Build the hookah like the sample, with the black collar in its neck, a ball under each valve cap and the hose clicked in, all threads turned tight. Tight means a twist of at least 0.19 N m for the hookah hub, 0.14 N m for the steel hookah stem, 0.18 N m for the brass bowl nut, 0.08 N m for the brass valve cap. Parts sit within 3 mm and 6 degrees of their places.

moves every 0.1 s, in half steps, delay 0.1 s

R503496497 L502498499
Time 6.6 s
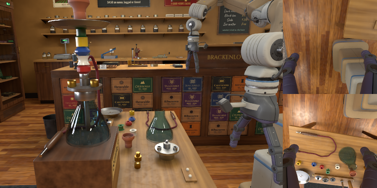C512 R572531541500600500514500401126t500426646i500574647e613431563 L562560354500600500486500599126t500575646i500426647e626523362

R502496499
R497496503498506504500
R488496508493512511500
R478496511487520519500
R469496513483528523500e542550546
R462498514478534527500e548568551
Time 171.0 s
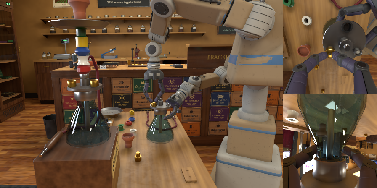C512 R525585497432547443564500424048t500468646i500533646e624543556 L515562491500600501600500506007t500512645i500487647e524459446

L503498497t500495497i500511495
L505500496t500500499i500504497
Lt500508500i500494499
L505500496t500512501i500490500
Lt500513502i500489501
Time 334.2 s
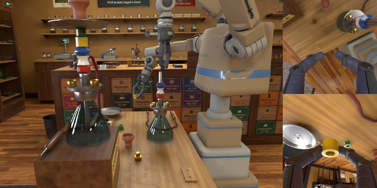C512 R494571568460586469562500422027t500479646i500522646e546500637 L524518462500600500543500590022t500520646i500481647e562440419

R534408411500462500500
R536408406500462497500
R537410405500462497500
R537412405500462500500e466440442
R539412404500462500500
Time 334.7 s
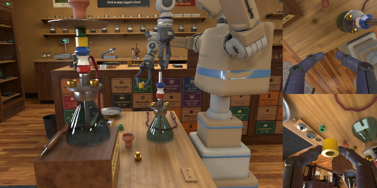C512 R503549544473587458585501447027t500479646i500522646e536486625 L524518462500600500543500590022t500520646i500481647e562440419

R539416407500464500500
R539418404499464498500
R540420405499466498500
R542422401499466498500
R544426400500466500500
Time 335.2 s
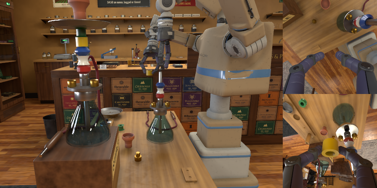C512 R514528519488587452597500476027t500479646i500522646e531472605 L524519461500600500543500590022t500520646i500481647e562440419

R544432400500468500500
R542440404498470501500
R536458419498474501500
R527484445498482501500
R515502471
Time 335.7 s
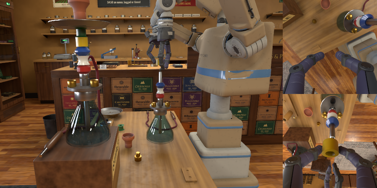C512 R523516497500587451600501500027t500479646i500522646e532463584 L524519461500600500543499590022t500520646i500481647e562440419

R506504492499498498500
hold
R501498502
R503498500498500501500
hold
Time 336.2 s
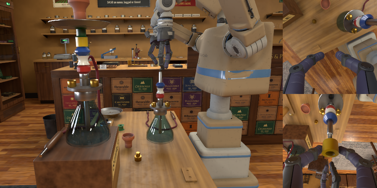C512 R524517495501587450600500501027t500479646i500522646e531464583 L524519461500600500543499590022t500520646i500481647e562440419

hold
R500500503
R500504503
R500506503
R501506502
R503514503
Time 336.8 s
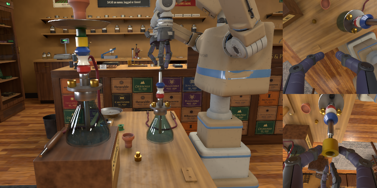C512 R523518495500587450600500501027t500479646i500522646e531465583 L524519461500600500543499590022t500520646i500481647e562440419

R504522502
R503528503e494514502
R501528502e494514502
R501534502e491520502
R501542502
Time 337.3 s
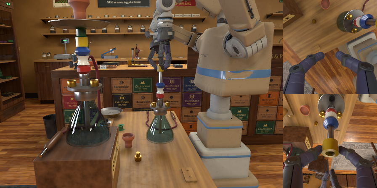C512 R523525495500587450600500501027t500479646i500522646e529469584 L524518461500600500543499590022t500520646i500481647e562440419

R503544503
R503544503
R504532502
R504520502
R503508503
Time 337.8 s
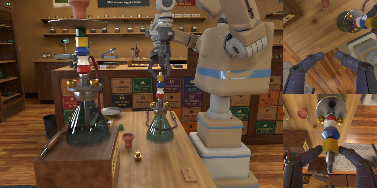C512 R523535495500587450600500501027t500479646i500522646e527474584 L524519461500600500543499590022t500520646i500481647e562440419

hold
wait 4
R503498503
R502498506
hold
hold
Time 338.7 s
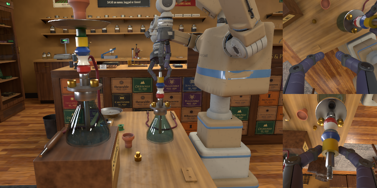C512 R523537495500586450600500501027t500479646i500522646e527475585 L524519461500600501543499590022t500520646i500481647e562440419

R503498503
Rt500510497i500485496
Rt500503499i500495499
R503498503t500499500i500501500
Rt500497500i500503500
Rt500495500i500505500
Rt500490500i500509500
Rt500492500i500506500
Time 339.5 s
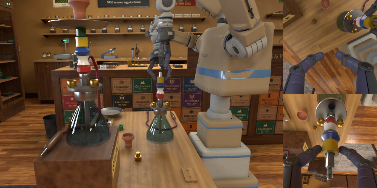C512 R523537496500587450600500501039t500472646i500528647e527475585 L524519461500600500543499590022t500520646i500481647e562440419

Rt500496500
hold
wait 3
R502492527t500498500i500502500
R498488557500502500500
R484502580502514499500
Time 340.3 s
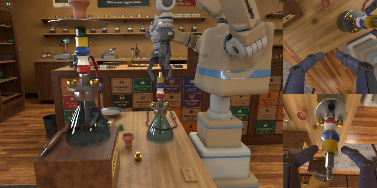C512 R523536497500587450600500501047t500468646i500532647e527475586 L524519461500600501543499590022t500520646i500481647e562440419

R466526587500526497500
R445556578500536497500
R433580563500542497500
R424594549502544499500
R424596541502542499500e496558514
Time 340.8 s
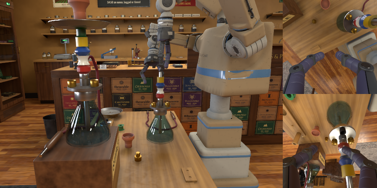C512 R510549518489587452596498473050t500466646i500533647e527486605 L524518461500600500543499590022t500520646i500481647e562440419

R422600535501540502500e497558505
R422598529500538503500
R423602526500538503500
R424600525500538503500
R427596523501536504500
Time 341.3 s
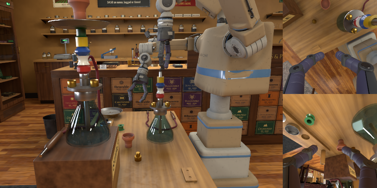C512 R491573525475587458583498445050t500466646i500533647e526499605 L524518461500600500543500590022t500520646i500481647e562440419

R432590521501534504500
R445572515501528504500
R461550510501520504500
R481522503
R494506500
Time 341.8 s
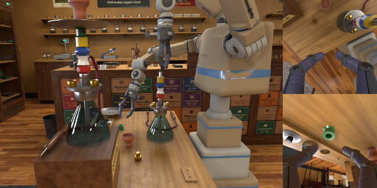C512 R475595531463587468566500425050t500466646i500533647e526513598 L524518461500600500543500590022t500520646i500481647e562440419

hold
hold
R503496500
hold
R500508497
R496532493
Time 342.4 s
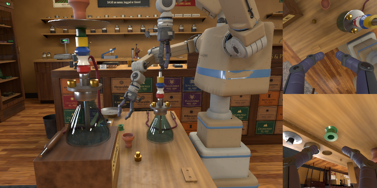C512 R474596530462587467565500424050t500466646i500533647e527514598 L524518461500600500543499590022t500520646i500481647e562440419

R495550491
R492554491498502501500
R494548492
R496536493
R499520496
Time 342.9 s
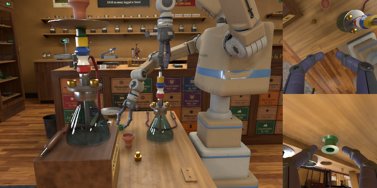C512 R472608528462587467565500424050t500466646i500533647e528522591 L524518461500600500543500590022t500520646i500481647e562440419

hold
R501498502
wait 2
Rt500512500i500488500
hold
Rt500512500i500488500
